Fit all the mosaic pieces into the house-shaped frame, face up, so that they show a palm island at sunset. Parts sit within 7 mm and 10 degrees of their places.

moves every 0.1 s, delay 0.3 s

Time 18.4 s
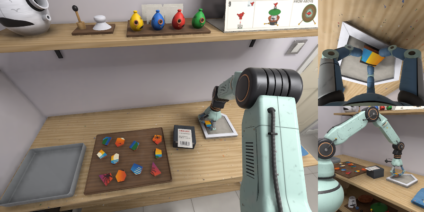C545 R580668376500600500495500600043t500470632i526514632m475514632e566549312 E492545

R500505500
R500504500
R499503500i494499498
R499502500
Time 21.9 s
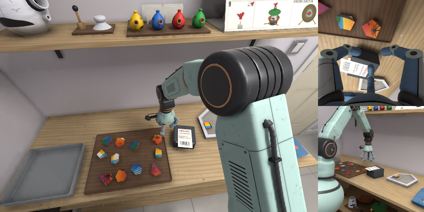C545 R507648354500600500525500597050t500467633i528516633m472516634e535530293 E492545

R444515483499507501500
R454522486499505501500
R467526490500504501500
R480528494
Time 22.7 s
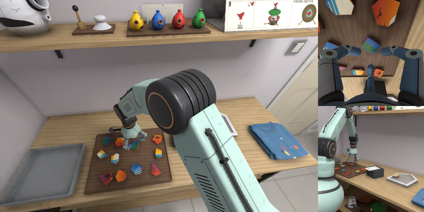C545 R467662342500600500541500591050t500467633i528516633m472516634e512541294 E492545

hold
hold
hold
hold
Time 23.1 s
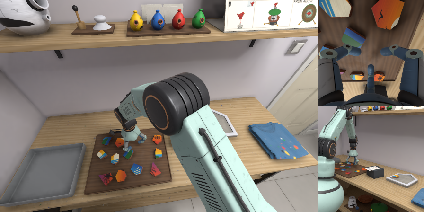C545 R467665342500600500541500591050t500467633i528516633m472516634e510544295 E492545

R498500495
R494500489
R489500479
R485500472
R487500476
R491500485
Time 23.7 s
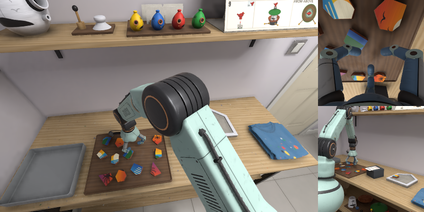C545 R466665340500600500541500591050t500467633i528516633m472516634e509544294 E492545

R496500494500500500500
R499500498
hold
hold
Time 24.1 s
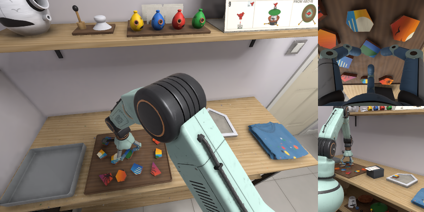C545 R461665330500600500541500591050t500467633i528516633m472516634e507542290 E492545

hold
R500503500
R500506500
R500511500
R501514500
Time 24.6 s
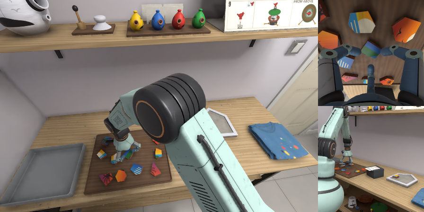C545 R460665330500600500541500591050t500467633i528516633m472516634e506541290 E492545

R501514500
R500512500
R500508500
R500505500
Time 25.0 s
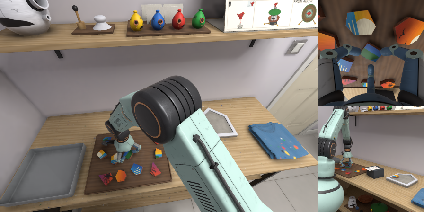C545 R460670330500600500541500591050t500467633i528516633m472516634e505544291 E492545

hold
R500501500
Rt500505499i496498499m504498499
hold
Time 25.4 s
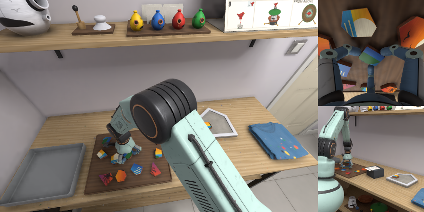C545 R460674330500600500541500591050t500467633i528516633m472516634e504546293 E492545

hold
Rt500498500i498499499m502499499
Rt500500499i496498498m505497498
Rt500501499i495497497m506497497
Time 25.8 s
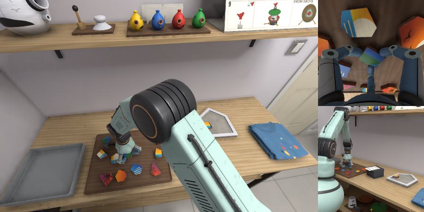C545 R460674330500600500541500591045t500470633i526515633m474515633e504546293 E492545

Rt500503499
Ri495498498
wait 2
R500493500
R500484500
R502474500500499500500
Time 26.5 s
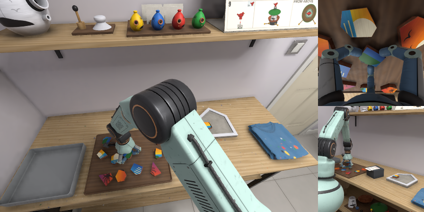C545 R460674330500600500541500591043t500470633i526514632m475514633e504546293 E492545

R506466502500497500500
R516462505500492500500
R527462508500487500500
R541468512501480500500
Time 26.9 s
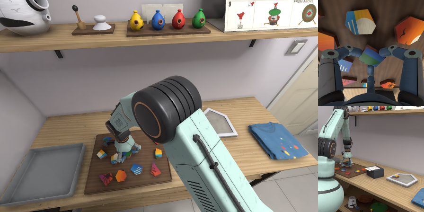C545 R461668330500600500540500592043t500470633i526514632m475514633e506542291 E492545

R552476515501474501500
R558486517501471501500
R559495518502470500500
R561500518502469500500
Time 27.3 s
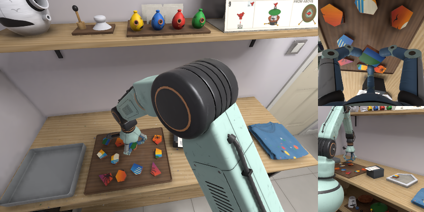C545 R472652333499600501522499598043t500470633i526514632m475514633e517531286 E492545

R561500518502469500500
R562500518503469499500
R561500518503470499500
R561500518503469499500
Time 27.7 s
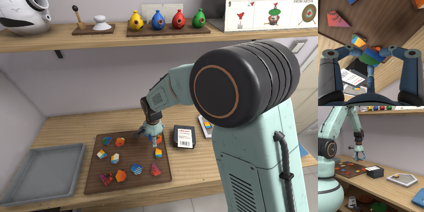C545 R498649341497600503477497597043t500470633i526514632m475514633e531525286 E492545

R560500518503469499500
R562500518503469499500
R562500518503469499500
R561500518503469499500
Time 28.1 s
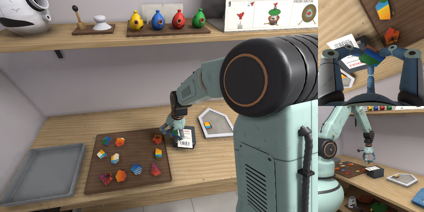C545 R524649348495600505437493577043t500470633i526514632m475514633e542524288 E492545

R561501518504469498500
R560506517504470498500
R557512517504471498500
R549519515503475498500m504497498
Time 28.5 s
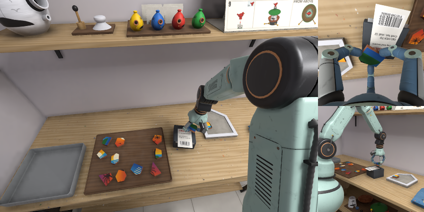C545 R551648356493600506409491541043t500470633i526514632m475514633e553525291 E492545

R541525512503479499500
R526528507502486499500
R514527504501493499500
R505521502501497499500
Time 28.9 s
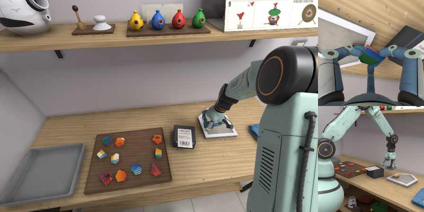C545 R575653363492599508400492499043t500470633i526514632m475514633e564532298 E492545

R501515500
R499508499
hold
R500500500
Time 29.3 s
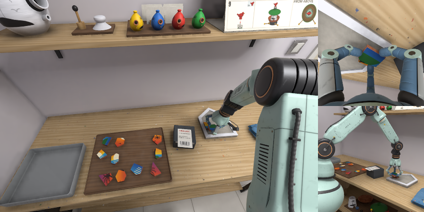C545 R583664366491599508401492485043t500469633i526514632m474513633e570539304 E492545

hold
hold
hold
R500500500
R502502499500499500500t500503498i496498499m505499498
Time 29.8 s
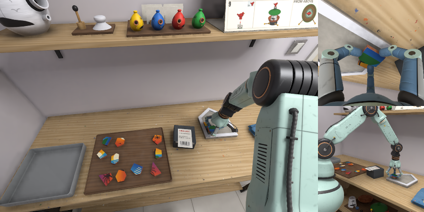C545 R583666366491599509401493485043t500469633i526514632m474513633e570540305 E492545

R503504499
R502504499
R500504500
R500504500
R500504500
R500504500
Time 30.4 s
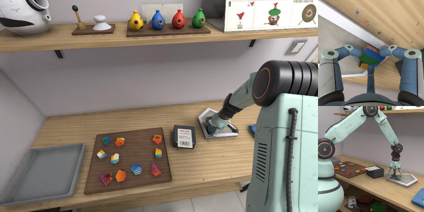C545 R584668365491599508402493484043t500470632i526514633m475514633e570541305 E492545

R499504500
R498502500
R498501500
hold
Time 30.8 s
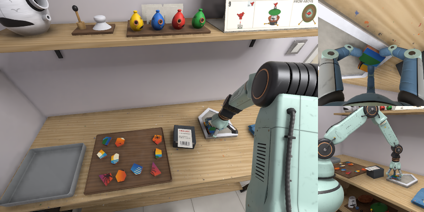C545 R584670365491599508402493484043t500470632i526514633m475514633e571542306 E492545

hold
hold
hold
hold
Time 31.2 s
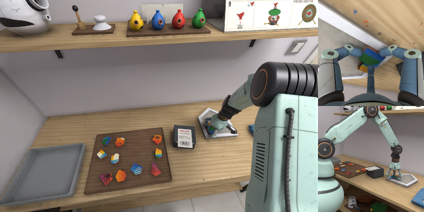C545 R583670365491599509402493484043t500470632i526514633m475514632e570543307 E492545

Rt500501500i497499499m502499499
Rt500499500i499500500m501500500
Rt500498500i502501500m498501500
hold
R500496500
R500490500
R498481500
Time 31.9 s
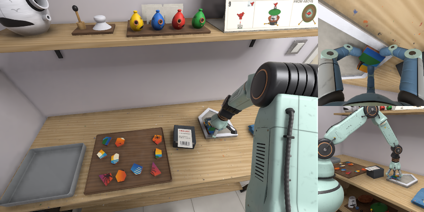C545 R583670365491599509402493484046t500468632i527515633m474515632e570543307 E492545

R496472500i500501500m500501500
R489466499500501500500t500499502i501502502m498502502
R478465498499503500500
R463469497498505500500t500499502i501501501
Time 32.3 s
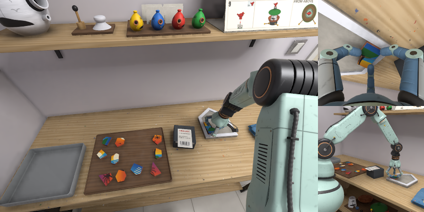C545 R583664365491599509401493484047t500468632i528515633m473515632e570540305 E492545

R450478496498506500500
R441486495498508500500
R437494495498509500500
R436499495498509500500
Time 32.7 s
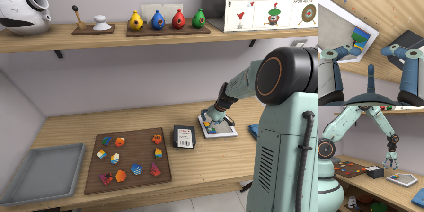C545 R571651364492599508401493490051t500467634i529517634m471517634e563531297 E492545

R435501494498509500500
R435500494499508500500
R435500494499508500500
R435500494498509500500
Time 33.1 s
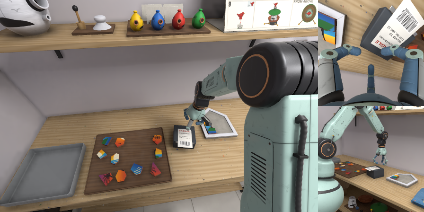C545 R543648362494600506400494503051t500467634i529517634m471517634e551528294 E492545

R436500495498509500500
R435501494498509500500
R435501494499509500500
R435500494499509500500
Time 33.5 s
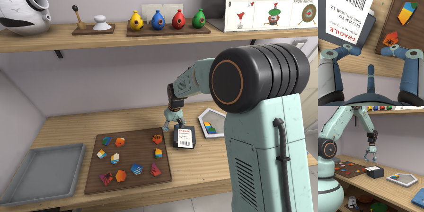C545 R515648359496600505401495516051t500467634i529517634m471517634e539529294 E492545

R435500494499509500500
R436500494499509500500
R435500494498509500500
R435500494498509500500
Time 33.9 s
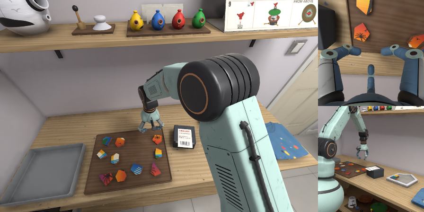C545 R487648357498600504404497529051t500467634i529517634m471517634e526534294 E492545

R435501494499509500500
R436504494500509500500
R437508494499508500500
R443515495499507500500
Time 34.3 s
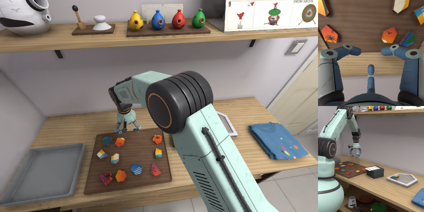C545 R459648354499600501409499542051t500467634i529517634m471517634e511543296 E492545

R451523496500507501500
R465526497500505501500
R479527498
R490524500500501501500
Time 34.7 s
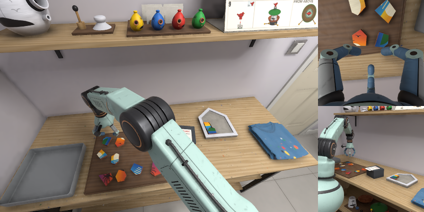C545 R433653351501600500415501553051t500467634i529517634m471517634e495561296 E492545

R497518501
R500510501
hold
hold
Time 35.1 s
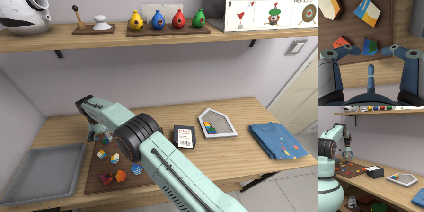C545 R424664351500600500417500557051t500467634i529517634m471517634e488577296 E492545

hold
R500500500
hold
hold
R500503500
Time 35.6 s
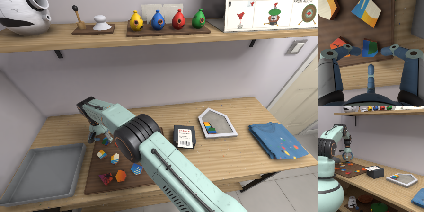C545 R424665351500600500417500556051t500467634i529517634m471517634e488578297 E492545

R500507501
R501511501500501499500
R501514501
R500515500
R500513500
